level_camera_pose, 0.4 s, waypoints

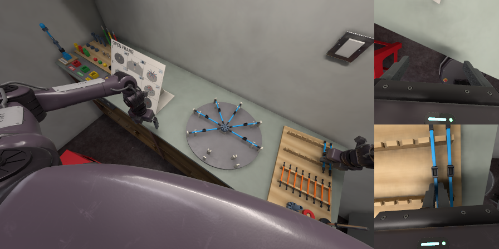R 672 686 197, 12 97 23, 88 0 -48, 6. L -221 656 387, 0 100 0, 96 0 -26, 110. Base. Camera 1484, 0 86 51, 100 0 0
R668671299512597523588500452006 L445664347500600500596500474110 B500500500

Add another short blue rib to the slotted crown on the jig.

R668670299512597523588500452000
